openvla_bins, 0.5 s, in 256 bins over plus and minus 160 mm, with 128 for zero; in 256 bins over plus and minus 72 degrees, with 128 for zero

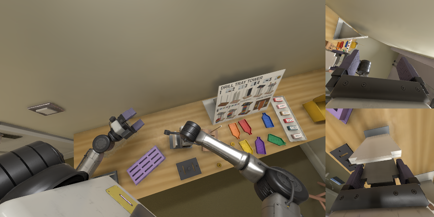R 120 168 712, 0 38 92, -5 -92 38, 77. L -120 43 579, 76 -62 21, -21 -54 -82, 94. Base. Camera 867, 0 -39 -92

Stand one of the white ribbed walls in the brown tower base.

129 121 111 128 128 128 181 128 128 128 128 128 128 255 128 128 128
